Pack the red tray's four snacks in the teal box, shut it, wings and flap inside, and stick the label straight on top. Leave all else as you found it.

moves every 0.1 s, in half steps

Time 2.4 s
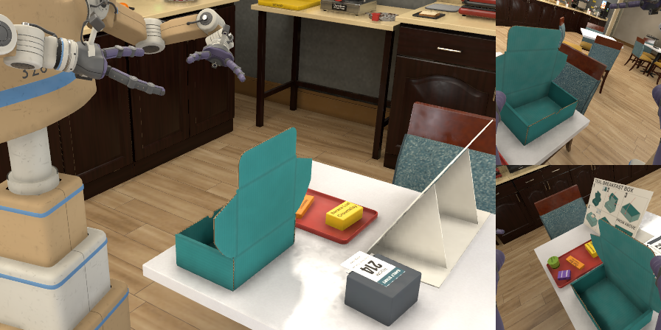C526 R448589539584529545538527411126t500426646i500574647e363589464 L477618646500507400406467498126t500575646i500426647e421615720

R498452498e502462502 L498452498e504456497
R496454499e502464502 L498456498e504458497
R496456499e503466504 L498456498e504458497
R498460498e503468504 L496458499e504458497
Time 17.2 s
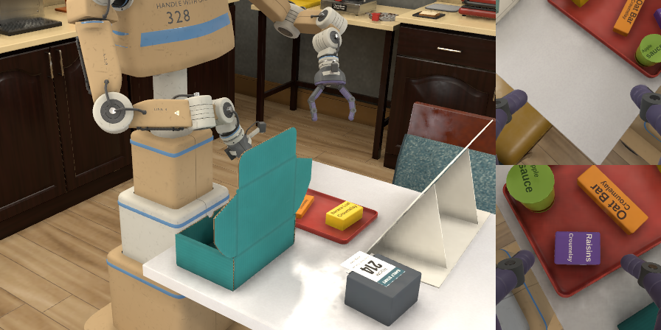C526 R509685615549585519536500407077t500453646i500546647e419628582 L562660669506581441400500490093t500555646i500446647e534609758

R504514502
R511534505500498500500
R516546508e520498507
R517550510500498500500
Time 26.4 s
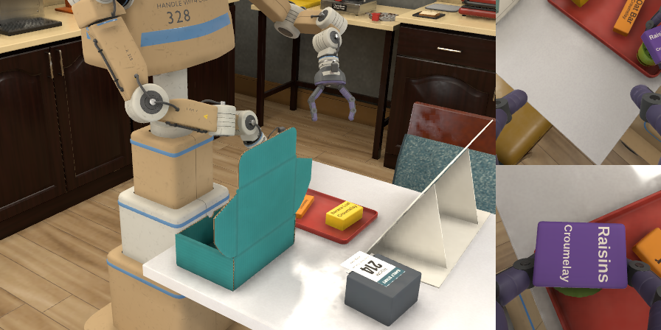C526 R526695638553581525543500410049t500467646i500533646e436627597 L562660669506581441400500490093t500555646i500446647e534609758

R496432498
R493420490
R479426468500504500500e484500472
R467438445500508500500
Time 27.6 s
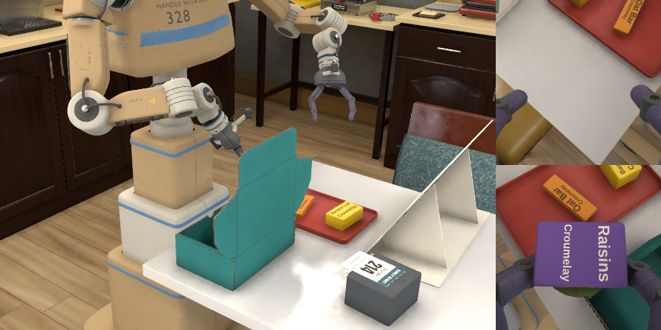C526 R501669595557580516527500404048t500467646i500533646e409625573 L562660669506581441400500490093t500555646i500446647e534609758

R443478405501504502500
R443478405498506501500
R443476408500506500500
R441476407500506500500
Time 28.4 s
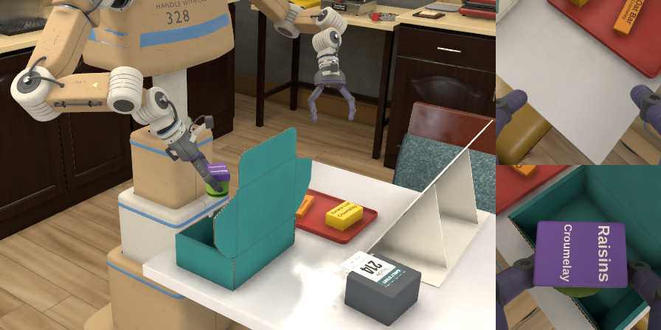C526 R479660559558581512521500402048t500467646i500533646e387609557 L562660669506581441400500490093t500555646i500446647e534609758

R483492477
hold
hold
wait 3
R500496503
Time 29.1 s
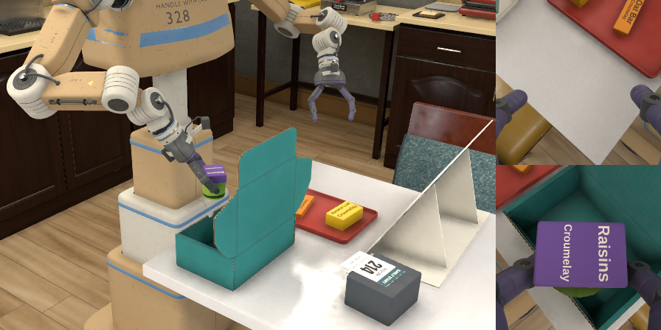C526 R478660557558581512521500402048t500467646i500533646e385607557 L562660669506581441400500490093t500555646i500446647e534609758

hold
hold
hold
B500497500
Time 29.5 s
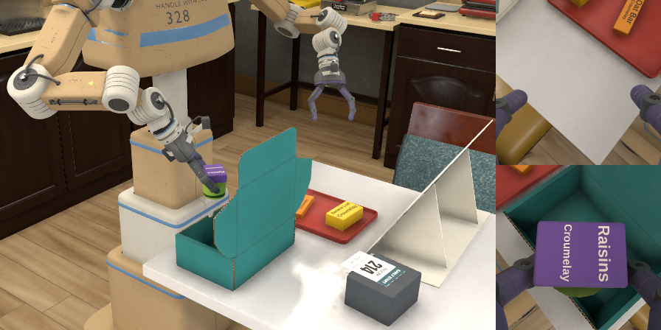C526 R478660557558581512521500402048t500467646i500533646e385607557 L562660669506581441400500490093t500555646i500446647e534609758

R498498501 B501489499
B501477497
B501464495
B501453494
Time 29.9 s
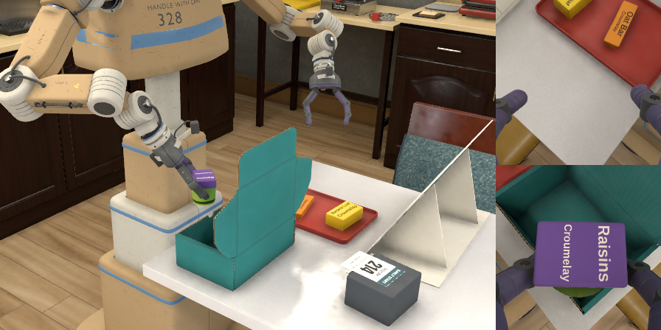C526 R471660547558581511520500402048t500467646i500533646e379607549 L555660659505581441400500491093t500555646i500446647e529609749

B502445493
B502439492
B502438492
B502437492
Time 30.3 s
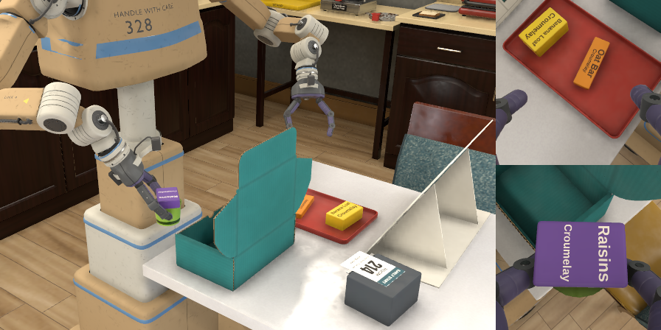C526 R453660525558581510517500402048t500467646i500533646e362607530 L540660634504581441400500494093t500555646i500446647e517609727

B502438492
B501442492
B501452493
B501461495
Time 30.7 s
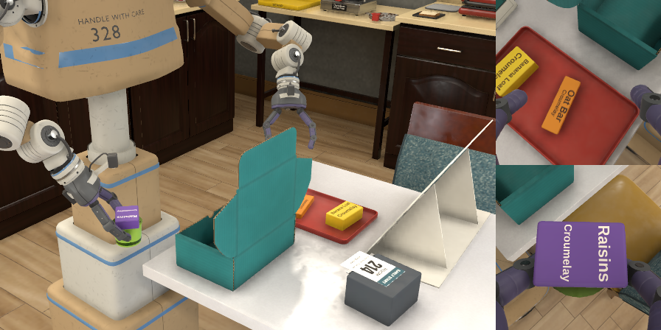C526 R438660507559581509515500401048t500467646i500533646e345607512 L527660614503581441400500496093t500555646i500446647e504609705

B501473497
B501486498
hold
hold
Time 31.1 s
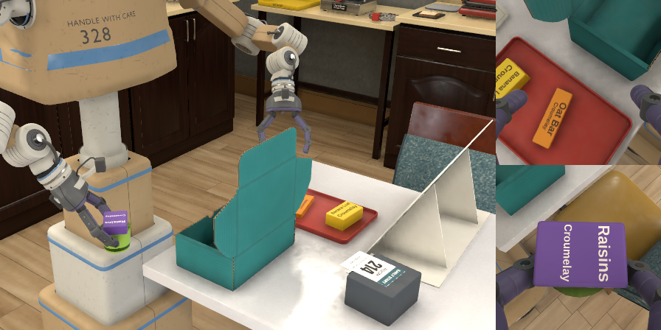C526 R433660502558581509515500401048t500467646i500533646e340607507 L523660608502581441400500496093t500555646i500446647e500609699

hold
R496498498500502500500
hold
R498496501
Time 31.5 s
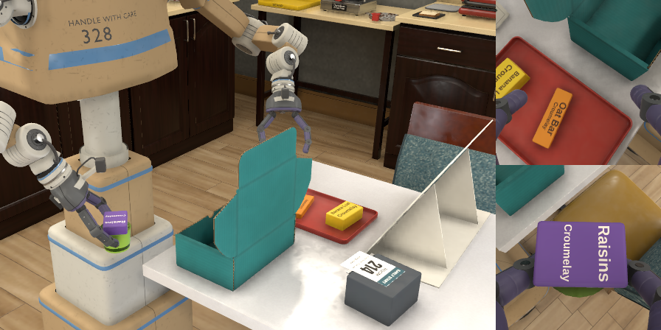C526 R433660502558581508514500401048t500467646i500533646e340607507 L523660608502581441400500496093t500555646i500446647e500609698

hold
hold
hold
R500496503 L500498503t500497500i500501500
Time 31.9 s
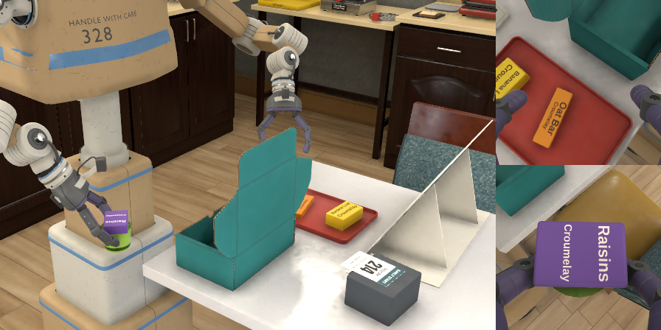C526 R433660502558581508514500401048t500467646i500533646e340607507 L523660608502581441400500496092t500555646i500446647e501609699

R513500513500494500500 L506504508502506499500t500486500i500512500
R529502525500488500500 L516512513502512499500
R547506541498482501500 L528520521503520500500t500491500i500512500
R562508555498476501500 L536526528504526499500i500511500
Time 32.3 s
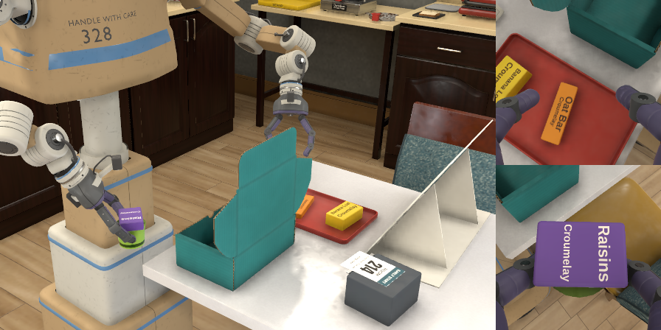C526 R441662508557581514524500403048t500467646i500533646e347610507 L527664612496582443400500508067t500542646i500458647e502607698

R568508560498472501500e584514495 L540530529504530499500t500498500i500505500
R571508563498470501500e590504493 L541532531504532499500t500496500i500505500e534476466
R569510562500472503500e591502500 L538532531504530499500t500496500e539470460
R572510562501472502500 L538534531506530498500t500499500i500501500e542468450
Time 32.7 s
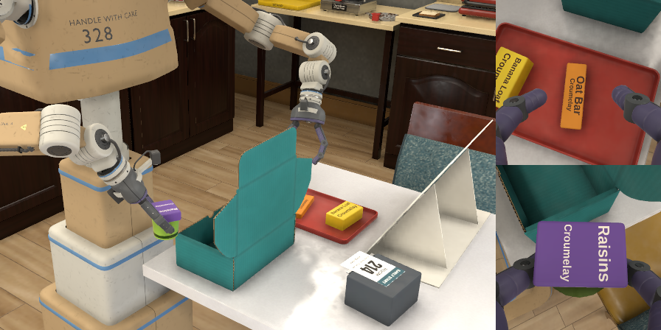C526 R457665522551582525544500410048t500467646i500533646e366612506 L536672618483583447405500530057t500538646i500464647e509603692

R572508562500472500500 L529546523506524498500t500496499i500507499e534480443
R571508561498472501500 L519556510504516499500t500499500i500501500e521494438
R567508559498472501500 L507550502t500496499i500506499
R560506554498474501500 L500536500t500499500i500498500
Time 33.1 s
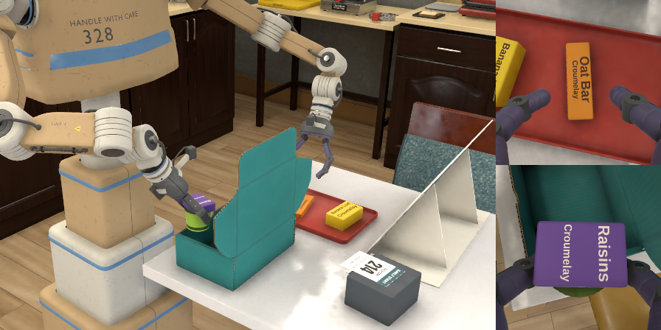C526 R473668535544583535563500422048t500467646i500533646e386611511 L540683620478584451408499540050t500535646i500468646e514601681

R544504541499482498500 L496518501
R530500530499488498500
R513498513 L494496499502500499500
R503498503500498500500
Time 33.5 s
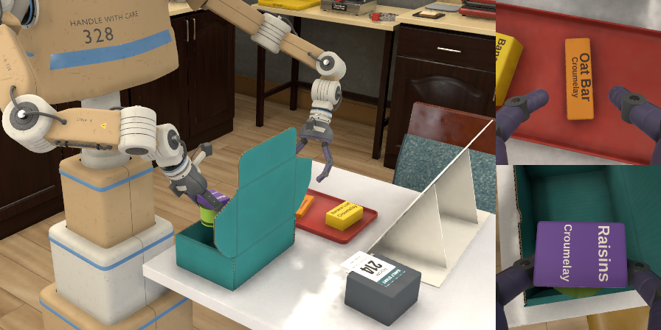C526 R479669541541583538568500427048t500467646i500533646e396609514 L540685620478585451408500540053t500535646i500466646e513602679

hold
hold
R496496501
hold
L494494499
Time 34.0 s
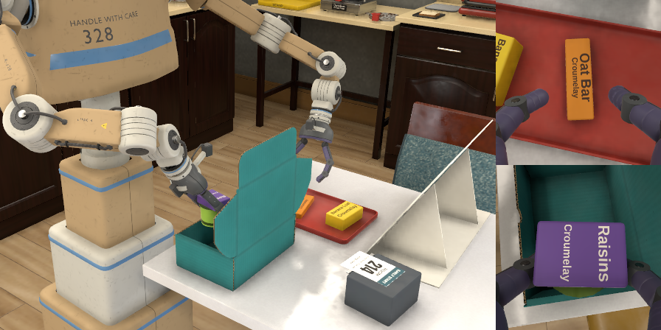C526 R479669541541583538569500427048t500467646i500533646e397609514 L540685620479585451408500540053t500535646i500466646e513602679

L493492501
L493492501
hold
hold
hold
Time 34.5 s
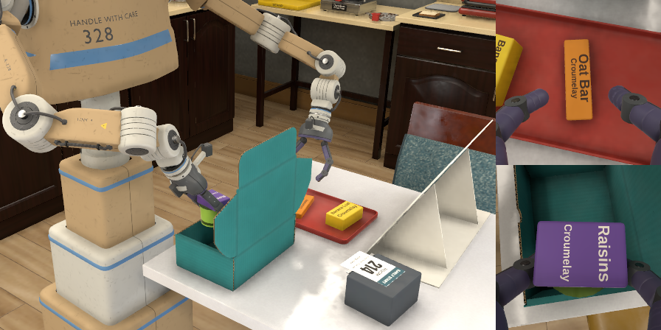C526 R479669541541583538569500427048t500467646i500533646e397609514 L539684620479585452408500540053t500535646i500466646e513602680

R500516503 L492514494
R504540507 L489534486
R507562512 L488552482
R511574514 L488556479
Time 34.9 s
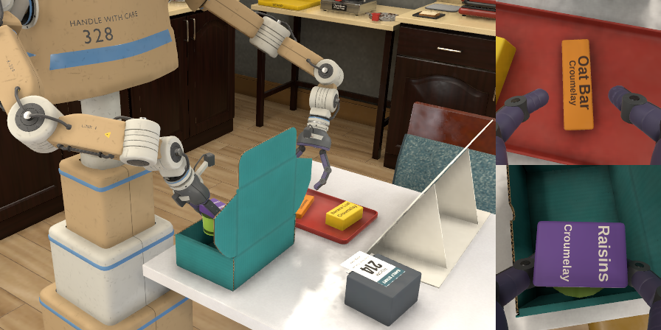C526 R480675542541583539569500427048t500467646i500533646e398611517 L538689618478585451408500540053t500535646i500466646e513604674

R513580515 L488548482
R511576517 L489536486
R509560514 L491528492
R506546511 L494522492t500495500i500505500
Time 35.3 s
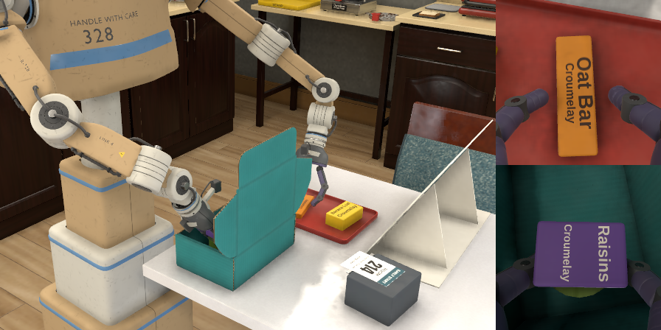C526 R483692545540583539569501428048t500467646i500533646e406611526 L537700615478584451408499540053t500535646i500466646e511605659

R503534510500500500500 L496508495
R502522506t500511498i500487498
R498508501497500500500t500504499i500495499 Lt500496500i500504500
Rt500499500i500501500 Lt500496500i500504500
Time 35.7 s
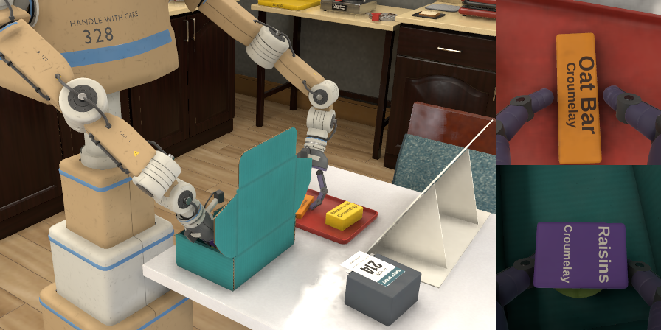C526 R485699546541583539569500428049t500467646i500533646e416606534 L537703614478585451408500540043t500530646i500470646e510606656

Rt500497500i500503500 Lt500496500i500504500
Rt500495500i500505500 Lt500496500i500504500
Rt500489500i500510500 Lt500496500i500504500
Rt500491500i500508500 Lt500496500i500504500
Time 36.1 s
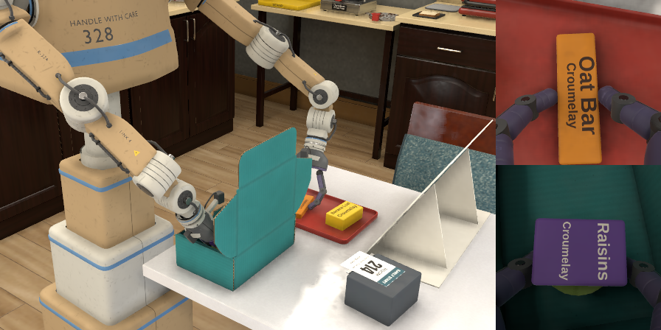C526 R485699546540583538569500428057t500463646i500537646e416606534 L537703614479585452408500540034t500525646i500474646e510606656

Rt500495500 Lt500498499
L493494501t500494498i500510497
Lt500490497i500517495
Lt500489496i500517494
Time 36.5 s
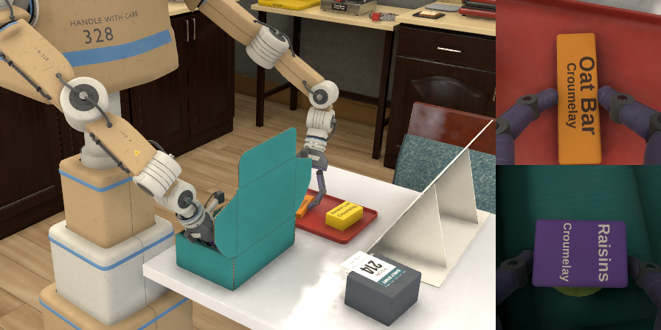C526 R485699546540583538569500428071t500456646i500543646e416606534 L537703614479585451408500540032t500524646i500476646e510606656

Lt500488496i500517494
R494492505e492504494
R490478503502500499500e458526468
R485456494e436536451
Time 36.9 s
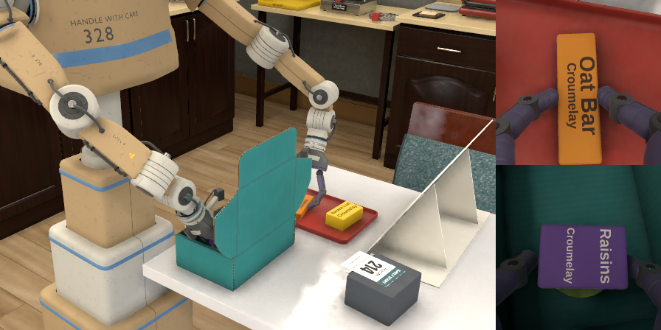C526 R484697546540583539569500427071t500456646i500543646e412609531 L537703614478585451408500540031t500524645i500476646e510606656

R480434483
R478418482
R478412482500500500500 L493478504e507498533
R478414482502502499500 L494456505e510498575
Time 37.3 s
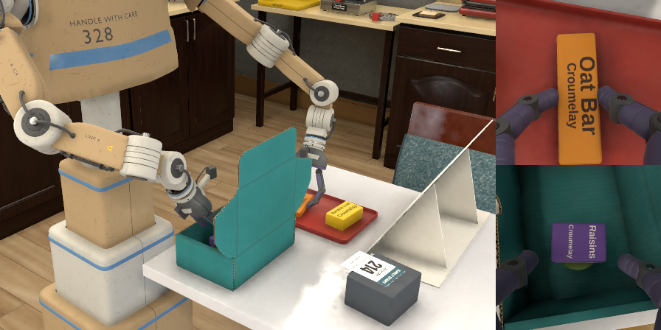C526 R480680542541583538568499427071t500456646i500543646e399613521 L536701614479585452408500540031t500524645i500476646e511606659

R471414475505506496500e464488457 L502430509499498498500
R462414464508510494500e452488454 L503418510499494498500
R456420453508514491500e439486449 L508434506497486500500
R453424446511518488500e427480446 L514458499496474501500
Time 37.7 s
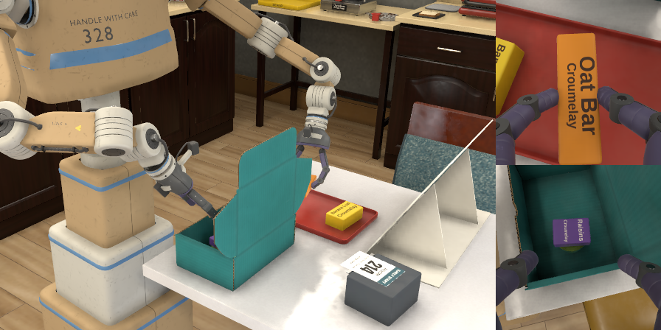C526 R473663533550579536561498421071t500456646i500543646e387612511 L539687616484585450405501532031t500524645i500476646e511605679

R451424444513518487500e421476449 L517478496496468501500
R451422444511518485500e423476460 L520490496496466498500
R451426447510518487500 L522496498496464498500e478522518
R455430449511518488500 L520494496494464499500
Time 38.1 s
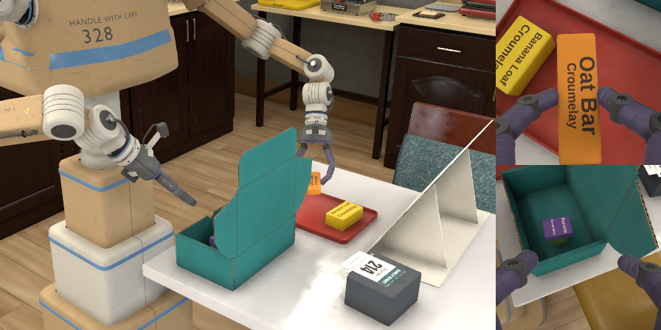C526 R464649522561572533550498414071t500456646i500543646e369607502 L544686615496584446400501510031t500524645i500476646e507608685

R465444461510514490500 L520494496494464499500
R477460472506510492500 L523496496496464498500
R487478485505506496500 L522498495497464500500
L520496496497466500500
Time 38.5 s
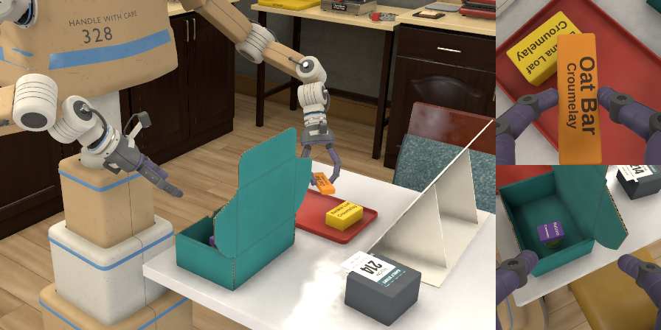C526 R459640516567567531543500410071t500456646i500543646e361605500 L550685613512582444402501480031t500524645i500476646e503611688

L520496496496466498500
R497496503 L522496495497464497500
L520496496497464497500
L520496496496464498500
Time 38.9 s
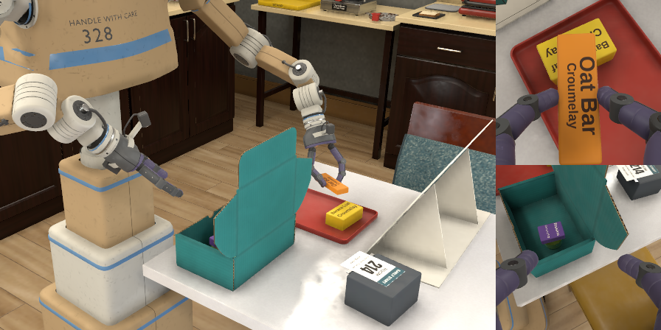C526 R459640516567567532543500410071t500456646i500543646e361605500 L555685613527581448411501455031t500524645i500476646e499615689

L522494495496464498500
L522496495497466500500
R498498501 L521496493499466498500
L519496495499468498500
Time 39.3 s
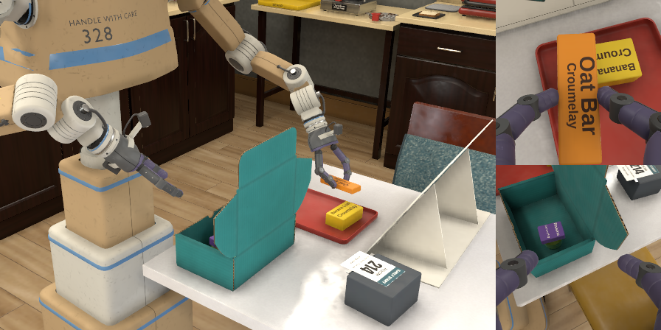C526 R459640516567567532543500410071t500456646i500543646e361605500 L561685611540580455425500434031t500524645i500476646e496619686

L514496499497476497500
L509496498497482497500
L503496500499490498500
hold
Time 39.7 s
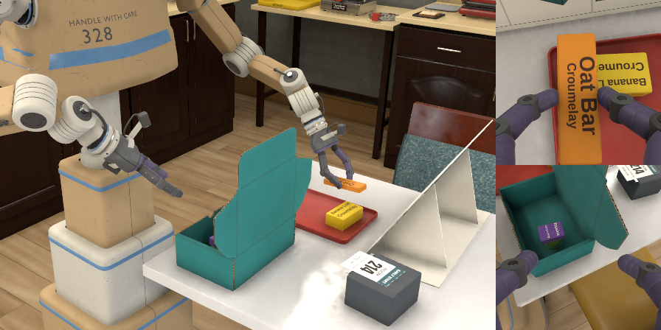C526 R459640516567567532543500410071t500456646i500543646e361605500 L563685611546579459433500426031t500524645i500476646e494621684

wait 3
L500498500
R497496500
hold
hold
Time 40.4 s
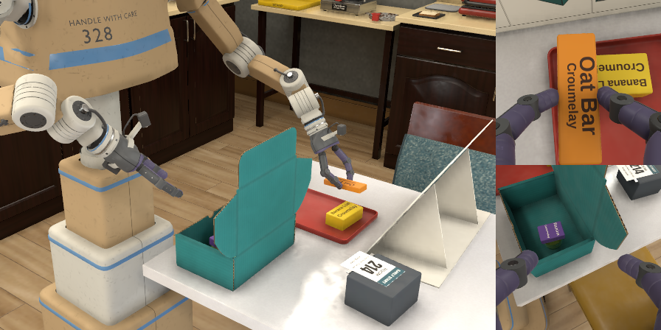C526 R459640516567567532543500410071t500456646i500543646e361605500 L563685611546579458433500426031t500524645i500476646e494621684

hold
L497502484
L496510467
L493516451e507504452
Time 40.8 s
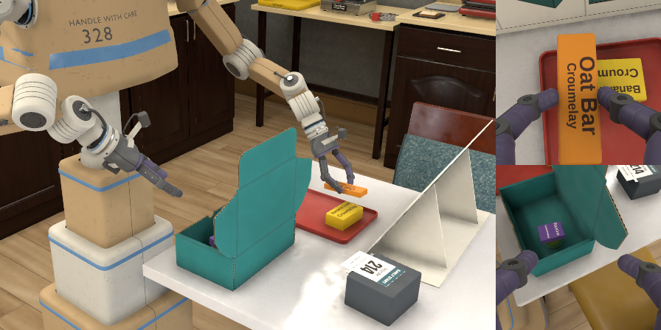C526 R459640516567567532543500410071t500456646i500543646e361605500 L563687606545579458433500426031t500524645i500476646e494621681

L491518442500498500500e507504445
L493518451
L493518467
L494518487
